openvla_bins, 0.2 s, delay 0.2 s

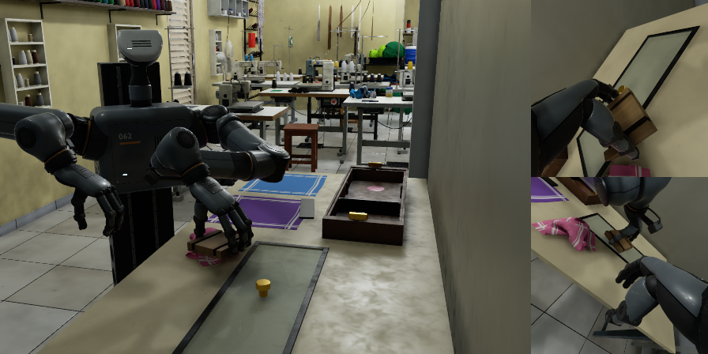R -353 100 1069, 0 97 26, 98 5 -20, 56, tips 17 11 123, 27 83 125, 6 83 124, -16 83 121. L -100 138 1081, 8 95 31, -80 -13 59, 94, tips 17 10 123, 28 -100 124, 6 -101 125, -17 -100 122. Base. Camera 501, -1 -97 -26

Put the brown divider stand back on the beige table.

128 128 128 128 128 128 149 128 128 128 128 128 128 128 128 128 128 128 128 128 128 128 128 128 128 208 128 128 128 128 129 128 128 128 128 129 129 128 128 128 117
